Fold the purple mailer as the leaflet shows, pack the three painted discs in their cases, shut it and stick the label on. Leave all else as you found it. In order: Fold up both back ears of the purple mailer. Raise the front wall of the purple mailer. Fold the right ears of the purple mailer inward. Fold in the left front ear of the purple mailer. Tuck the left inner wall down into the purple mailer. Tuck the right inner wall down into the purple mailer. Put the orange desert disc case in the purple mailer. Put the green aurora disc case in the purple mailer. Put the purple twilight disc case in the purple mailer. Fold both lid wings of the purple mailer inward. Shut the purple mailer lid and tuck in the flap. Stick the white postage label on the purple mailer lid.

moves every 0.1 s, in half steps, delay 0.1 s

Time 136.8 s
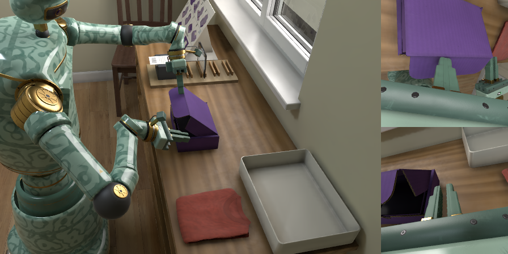C540 R506702479583545533535505406009e457673387 L497691526514591460513458410000e440667595

R553470519495482532500 L488520497e494522500
R551470525495482532497e538442519 L488522497
R546474536497482532500 L490522497
R537480546497482532497 L490518499
R523492559497482532500 L492512500
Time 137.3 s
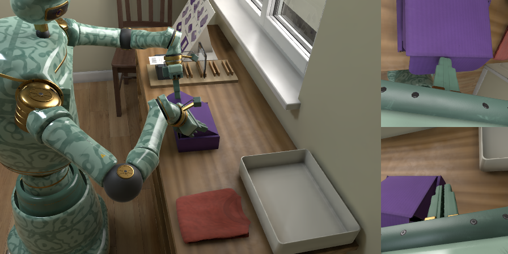C540 R519695485562566542547512412002e465661391 L495696526514591460513458410000e439671596

R512502568497482532500
R501508571495482532500 L500502500
R492512571495482532500
R490516570495482532500
R488518569496482530500
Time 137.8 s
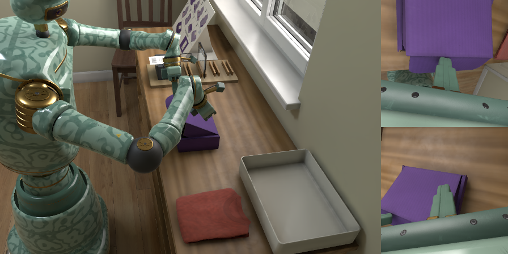C540 R522696503532583546556523420000e476657410 L494697526514591460513458410000e438672596

R485520568496482530500
R483526566498482530500
R480534563498484529500
R478538556497488524500
R486526534498492514500
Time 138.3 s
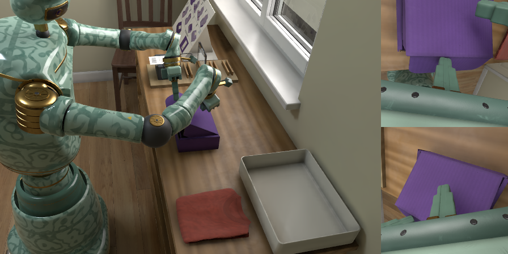C540 R518703521498590545560536429000e480658435 L494697526514591460513458410000e438672596

hold
L500502500500500500500
R501498498
R500502500 L497500497501500498500
R501510498499502498500 L478500481502500486500
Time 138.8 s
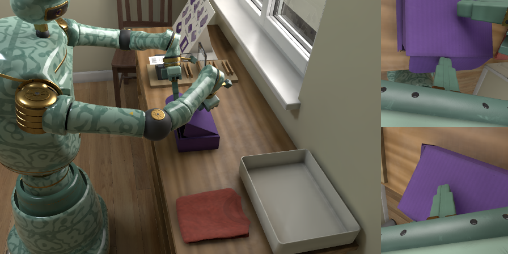C540 R516706526491590543560539431000e480659441 L494697526513591460513458410000e438672596

R504516495499504498500 L458504465505500474500
R502510494 L452522463506500471500
R501508496 L461538468506500473500
L487540482503500482500
L514532496
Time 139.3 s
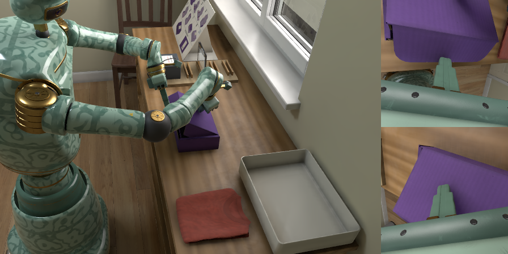C540 R516708525493590543560539430000e480660441 L485702518532588465505461408000e433679597

L526524503
L529518506
L529510508
L525504507
L515500504
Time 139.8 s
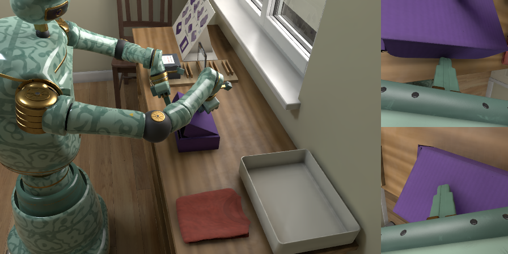C540 R517708525493590543559539429000e480660441 L491709519534587464503461408000e432683595

L507498504502500499500
hold
hold
R499508498 L500508500
R499512498498502501500 L498516499
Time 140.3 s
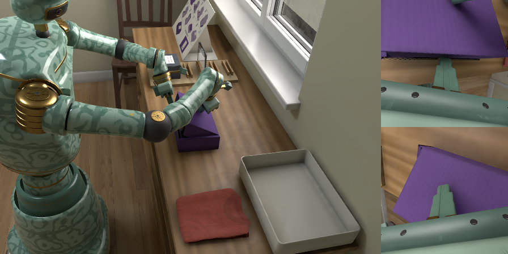C540 R517708525493590543560538429000e480660441 L493709519535587465503462408000e433683595

R497514497 L492518498
R496516499 L488514497
R496516499500500500500 L482506497
R496514499 L476500495e489510503
R496518499 L468494495
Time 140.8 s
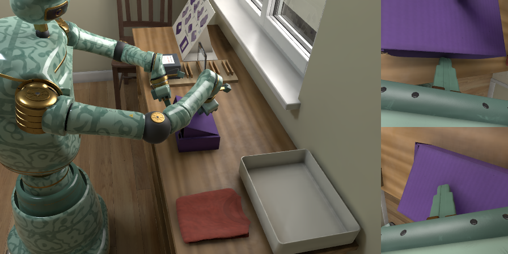C540 R516710525493590543559539429000e479661440 L490713519535587465503462408000e431685595

R496518499 L465486500501502498510
R498518499 L479484529512508495507
R499516498 L499484560521516491509
R499512498 L509484577526522489500
R501510498 L510484580529522487508
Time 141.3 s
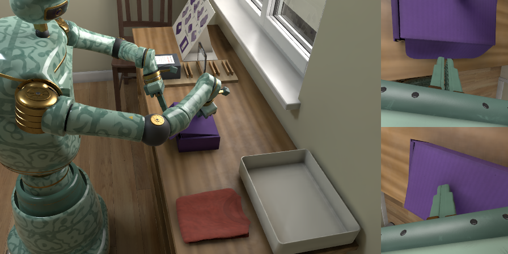C540 R515714525493590543559539429000e479663440 L484709525536588470496470405004e428683600

L509482577529522487500
L509484577529520487512
L507484579529520487500
L505482578529522487504e467486534
L505482578527522487500
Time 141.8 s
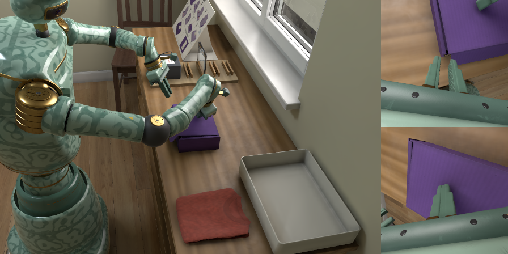C540 R515715525493590543559539429000e479664440 L486705547543589486474498404016e422675611

L501484577527520487505
L497484576529520487500
L493484577529520487504
L487486575529520487500
L481486574529520487503
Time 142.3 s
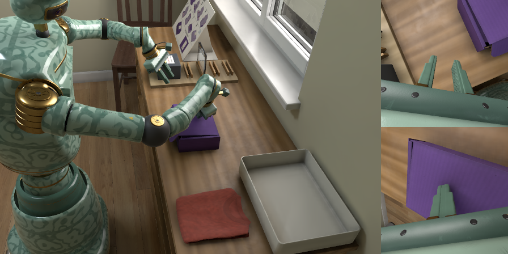C540 R515715525493590543559539429000e479664440 L486700569553585500456527414029e409671621

L475484572527520487500
L468488568526522489500
L464488567526522489500
L463490564527520487500
L459490563527520487500
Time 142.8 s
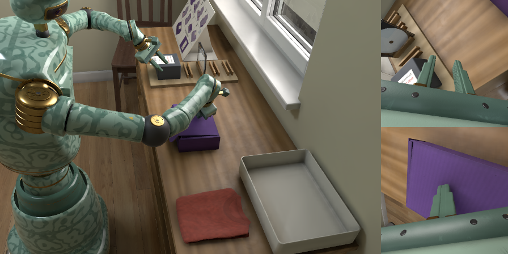C540 R515715525493590543559539429000e479664440 L478697588563577509446553435032e388663630

L457492563529522487500
L458494561529522487500
L458498559527520487500
L456500558525520486500
L454500558527522487500
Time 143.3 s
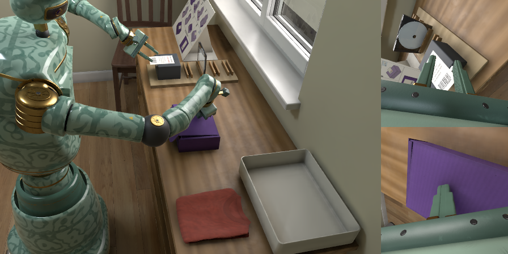C540 R515715525493590543559539429000e479664440 L465695608576563515444576466032e360637630

L454502558527522487500
L458504552524520488500
L475502530514512494500
L491500508
L500500500
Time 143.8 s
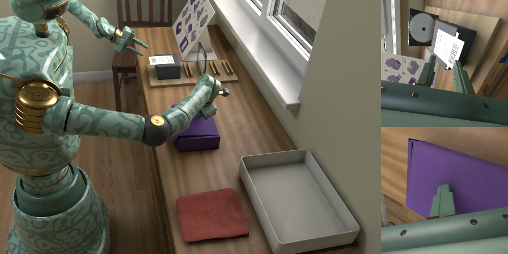C540 R515715525493590543559539429000e479664440 L456696620584553514448585491032e349628625

R501502498 L500500500502500501500
L501498496500500500496
R501500498501502498500 L508488471488492505500
R502496499501504498500 L514480444478482510496
R502492499 L518484430473478513500e535522516
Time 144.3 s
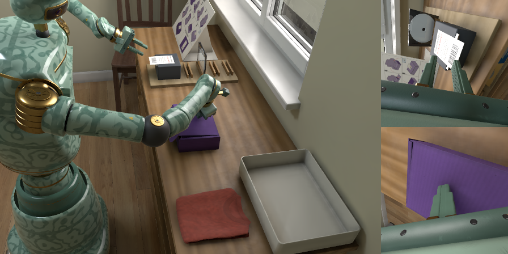C540 R515715525494590543558539429000e479664439 L456695617582555514447584487028e351628626

R502488499 L526490432473480513496
R502486501 L533494437473480513500
R502486501 L533500437473478515496
R504486501 L535504435473478513500
R504486499 L540506439473480513495
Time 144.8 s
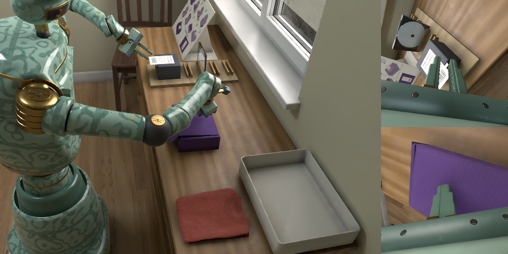C540 R516712525495590543558538428000e480662439 L465693597570570513443567452016e370649632

R504488499 L544508442473480513500
R502490501 L542510439473478513500e602578477
R500494500 L539510436473478513500e598556472
L535508435473480513497
L530508432473480513497
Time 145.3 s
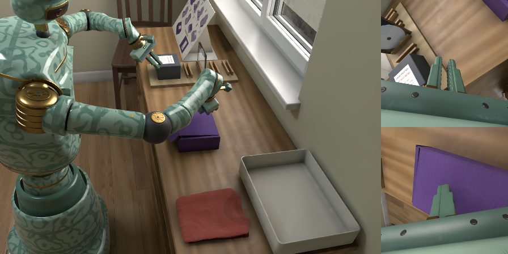C540 R517709525495590543558538428000e480661440 L475695582560580507447546428011e392667628

L525506428474478511497
L515506425474478511500
L509504426473480513500
L503502424473480513500
L499502423471478513500
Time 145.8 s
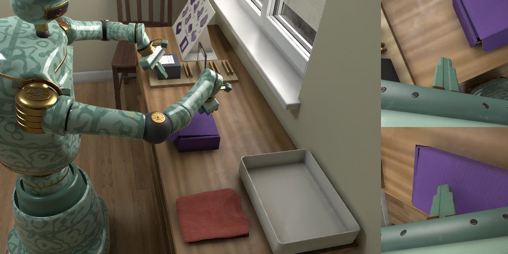C540 R517709525494590543558538428000e480661440 L482697562549587496459519411000e413673618

L496502420471478513500
L494500419471480513500
L495500422473480513500
L497502422473480513500
L502506421471480513500e529522458
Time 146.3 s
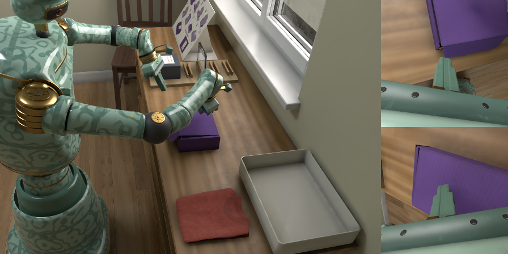C540 R517709525494590543558538428000e480661440 L481698540540590482478490403000e426674608

L504510422471480513500e523530455
L508518427471478513500e517534455
L512524435474480511500
L509516461484490506500
hold
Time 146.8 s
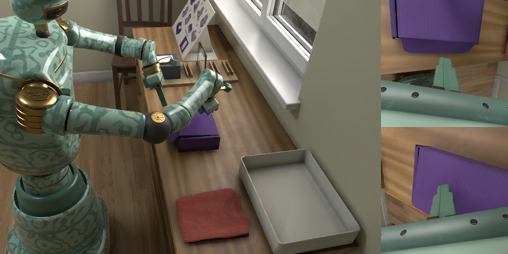C540 R517709525494590543558538428000e480661440 L484702519534588466500464407000e432682596

hold
hold
R496500476 L490516497510494488500
R492500454 L479530494517490478500
R491498445 L474532490520490473500
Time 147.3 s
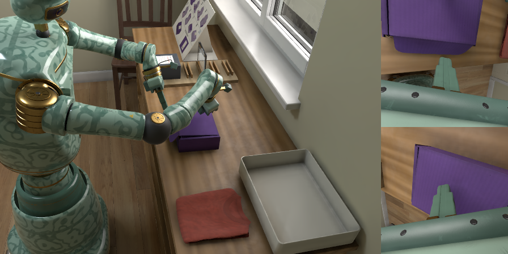C540 R517710523494590543558538428000e480661438 L484704518537587467502464407000e432684595

R490498447 L477532493520488473500
R492500448 L479532494520488474500
R493500446e494494448 L481534494520490474500
R491498445 L484536498520490473500
R490498447 L490538499520488473500
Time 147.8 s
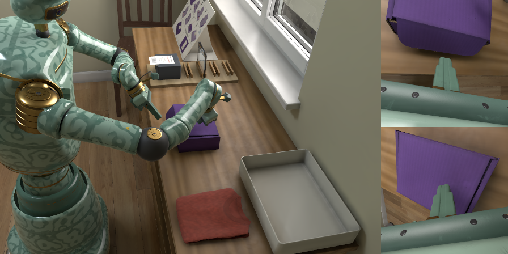C540 R515710508495590544558538428000e478661422 L478714516560579489505482402000e429692590

R492504450 L498540501520488474500
R492510450 L503542503517490476500
R494522457 L509544505511494484500
R495532465 L517542505e505494504
R497530480 L526530505e515484506
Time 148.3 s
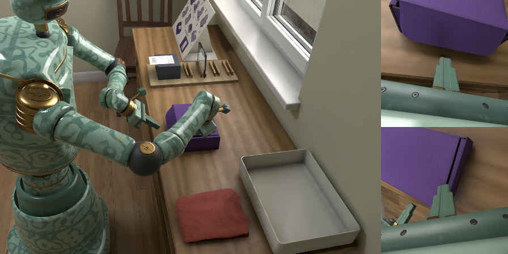C540 R513713493494590544558539428000e474664408 L478727517576564508513497401000e426699584

R499518496 L532516505e515482504
R498510499 L532506505e513482504
R498506499 L527500506e513484504
R500504500498500499500 L516492502
L506484500
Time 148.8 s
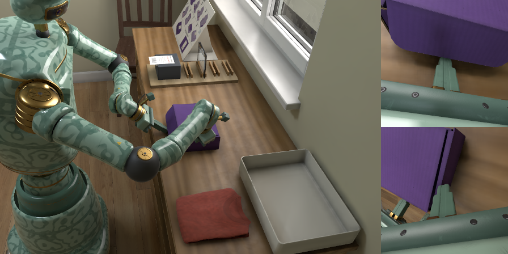C540 R513718492494590543558539428000e474665408 L486730518576564508513497401000e429695585

L500478500
L498472499
L498468499
L498464499
L500460500e509492496
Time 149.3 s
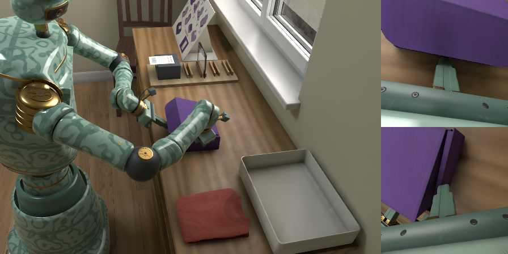C540 R513718492494590543558538428000e474665408 L487724518576564508513497401000e430695585

L502460501e511490497
L504460501e510490495
L506460500
L508464500
L506470502
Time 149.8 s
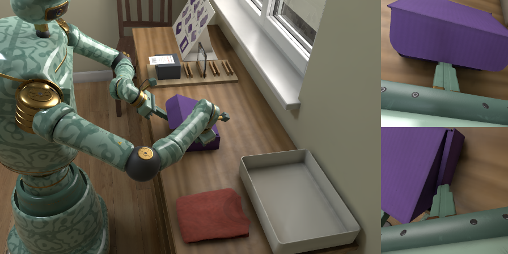C540 R513718492494590543558538428000e474665408 L487713518576564508512497401000e432693584

L504482501
hold
hold
hold
R505466495 L484502498
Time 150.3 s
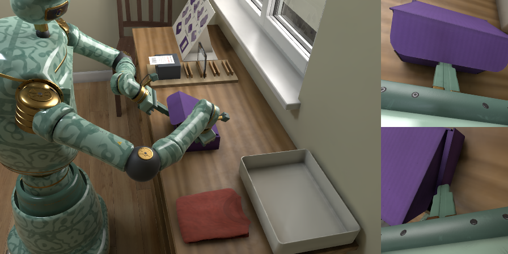C540 R513718492494590543558538428000e474665408 L489709518576564508513497401000e433692583

R515432492502498501500 L466500494
R519422499 L456488494495504511500e490512497
R519432514 L458476494490508522500
R519452543 L475474499485510523500
R517474565 L492478500483508522500
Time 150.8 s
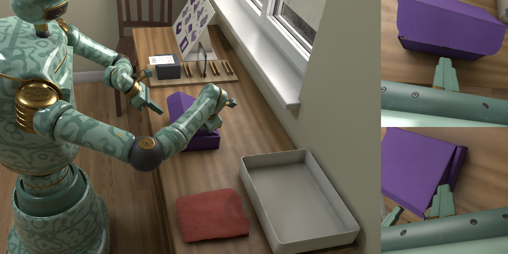C540 R518702493494590543558539428000e476658410 L480706517570572500509492401000e431694583

R514490575 L501478502483508522500
R511498576500500500500 L504478501484508520500
R505508576 L508482502484508520500
R499520575500498500500 L512488503483508522500
R494530573 L516496502481508522500
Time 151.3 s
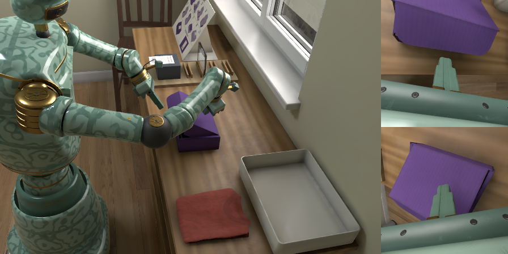C540 R520701514493590543558539429000e480656430 L481701517553583483504477403000e432690588

R490534566 L518502503482508520500
R487530538 L518506503482508520500
R488522511 L518510501484508518500
R492512498 L518524501490506512500
L520534502
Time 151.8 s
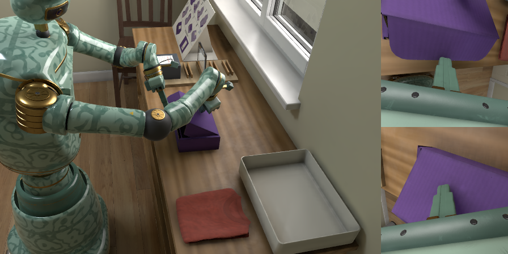C540 R517708525493590543559539429000e480660441 L486704518534587465502462408000e431691590

L526530505
L529520506
L529512506
L525506507e503504488
L515500504
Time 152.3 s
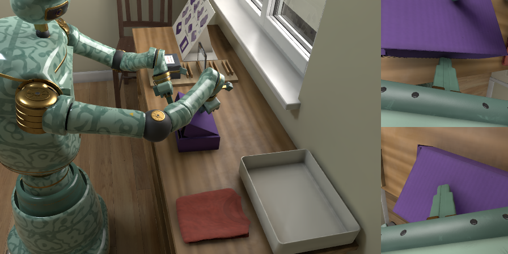C540 R517708525493590543559539429000e480660441 L493709519534587464502461408000e430693588

hold
hold
hold
R496506499 L498510499
R492510500 L496520499
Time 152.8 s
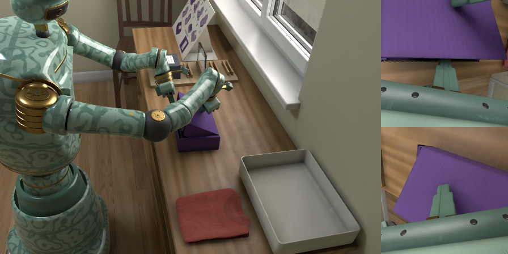C540 R517708525493590543559539429000e480660441 L494709520534587464502461408000e430693586

R492512500 L496522501
R494510500 L496518501
R494510500 L496514501
R494510500 L496508499
R496508501 L496504499
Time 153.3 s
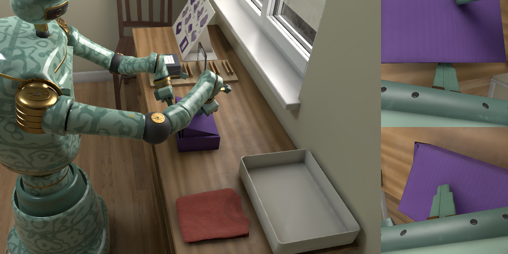C540 R516711525493590543559539429000e479662440 L493715520534587464502461408000e427696586

L498500499
hold
hold
R496504499 L490494497
R496506501 L479488494
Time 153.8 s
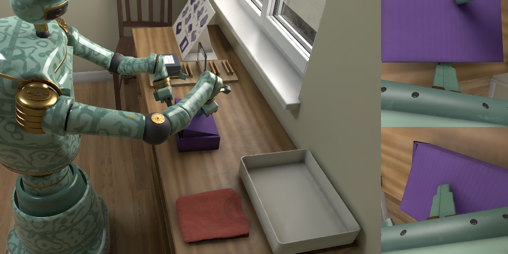C540 R516712525493590543559539429000e479662440 L492715519534587464502461408000e427696587

R496510501500502500500 L467484493
R496512501 L459480497502500499507
R496512501 L475480528512508495500
R496512499 L499480562522516490505e496478536
R496512499 L509482577527520487500e492476541
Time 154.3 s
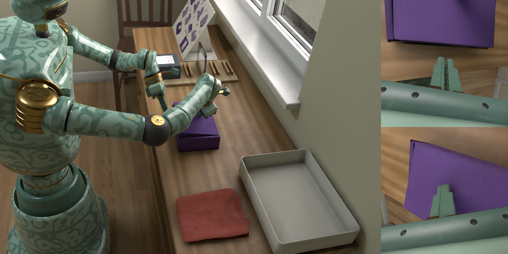C540 R515714525494590544558539429000e479663439 L486710523536588469497468405008e426695591

R496510499 L508482579529522487504e488474542
L507482579528522489500e486474542
L507482579529520487504e482476541
L505484578529520487500e478480540
L505482578529520487504e474482538
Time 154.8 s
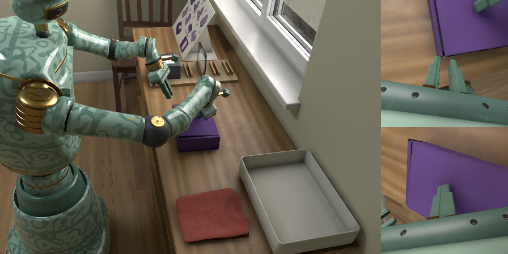C540 R515715525493590544558539429000e479664439 L488706545542589485475495403016e422688602

L503482578529520487500e471484537
L501482577529520487505e465486536
L496484578527520487500
L491484576527520487504
L485484575529520487500
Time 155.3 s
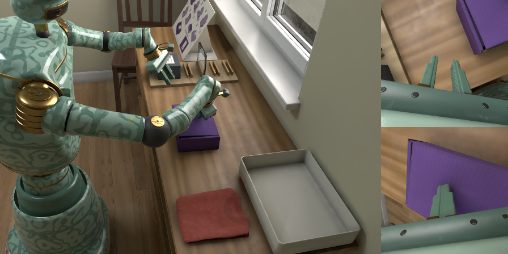C540 R515715525493590544558539429000e479664439 L487701569553585500457527414029e409683615

L479484573529522487503
L471486571528522489500
L466488569526520489500e421474538
L462488566527520487500
L459490563529520487500
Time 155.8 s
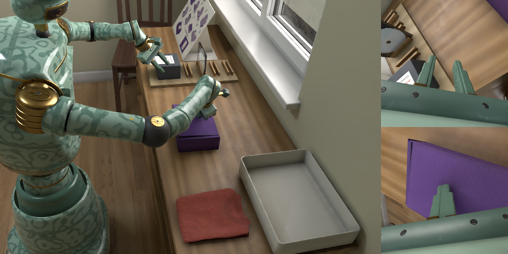C540 R515715525493590544558539429000e479664439 L480698587562578509447550432032e394677624

L457492563529520487500
L455492562527520487500
L454494560527520487500
L455496556527522487500
L455498556526522489500
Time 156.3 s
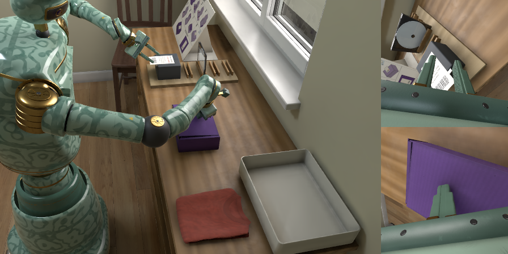C540 R515715525494590544558539429000e479664439 L468696604574565516444573460032e368648632

L454498558526522489500
L452500559527522487500
L455502554525520486500
L472504532515512492500
hold
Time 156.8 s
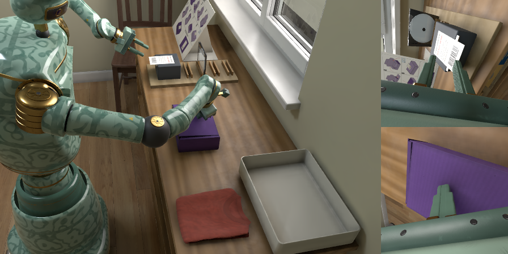C540 R515715525494590544558539429000e479664439 L455696619584552515449585490032e354622625

L499500502502500501500
hold
L498502499501500498500
R498504499 L499514502504500487500
R496508499 L501528504505498474500
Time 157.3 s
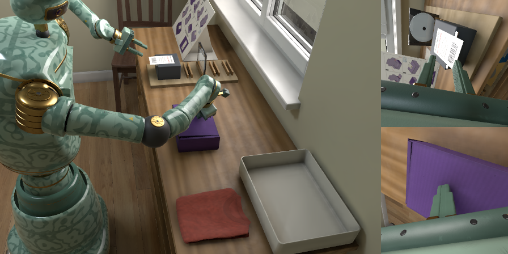C540 R515715525493590544558539429000e479664439 L455697620585551515450586491032e354623625

R495512496499502502500 L501536502504498470500
R495514496 L502536499505500468500
R497510497 L510530501505500468500
L518526503504500470500
L534520504505500476500
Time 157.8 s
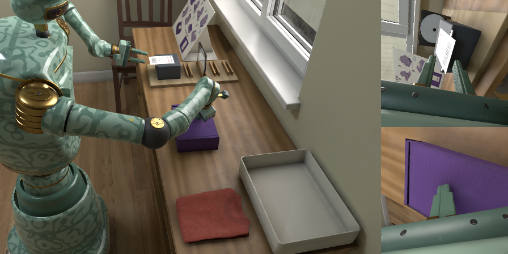C540 R514717524493590544557539428000e479665438 L458707621596521518479598496032e358643630

L542514506502500484500
L528506504
L510500501501500498500
hold
L500498500500500500468
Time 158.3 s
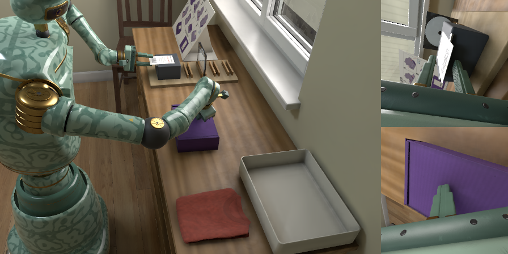C540 R514717524493590544557540428000e479665438 L464709622597513518487599498032e363649631

hold
hold
hold
hold
hold
R500470492491510504500 L505460489
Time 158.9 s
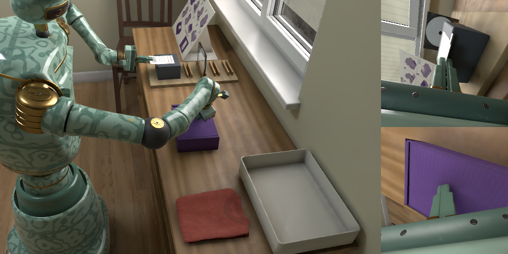C540 R514717524493590544557540428000e479665438 L464709622597513518487599498000e363649631

R503438482486520506500 L513424475
R512434458484522506500e511440484 L528432448
R522458431483524508500 L542466425
R529476421483524508500 L553490415
R528484423485522508500 L554498412
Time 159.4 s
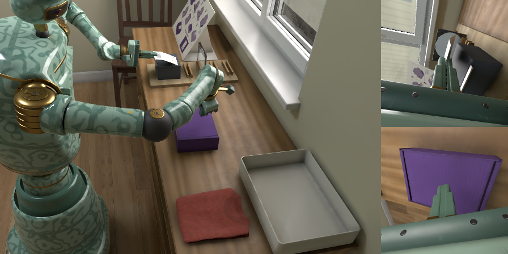C540 R519704511496595531538530413000e481653433 L473697607597514518486599497000e368652632

R516490452 L551500410501502498500
R504496485498504501500 L551502410e587562487
L553502411
R500500500 L551502409
L543502406
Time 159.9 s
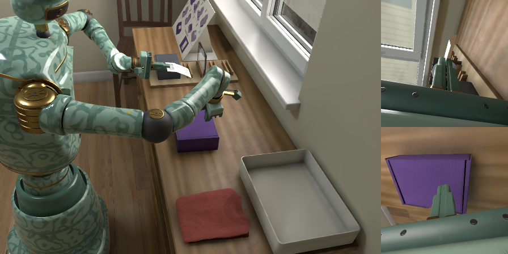C540 R522703505496596528532528409000e481651430 L487697584598514517487599498000e386666629

L536502404
L528502402500502500500e578556445
L520504400e572554437
L517502397e566554429
L515502396e560554421
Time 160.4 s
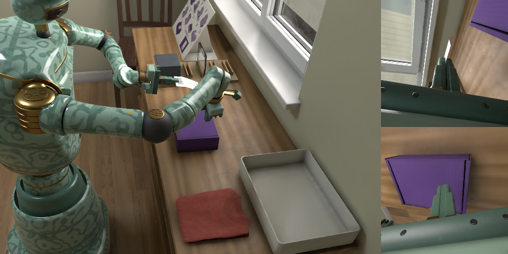C540 R522703505496596528532528409000e481651430 L496699557598514517486599498000e409683615

L515502396e555550416
L515504398501502498500e550544412
L515506398e542536410
L513508398e537530407
L510512399e531526405
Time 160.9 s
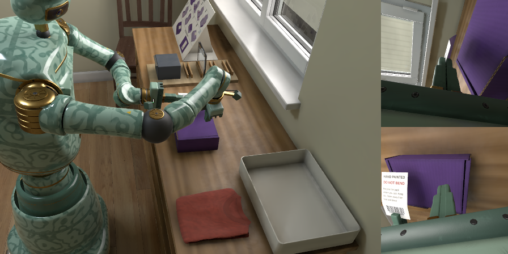C540 R522703505496596528532528409000e481651430 L501700526598513516487599498000e426698586

L508518407e523520413
L504512443
L499502481
hold
hold
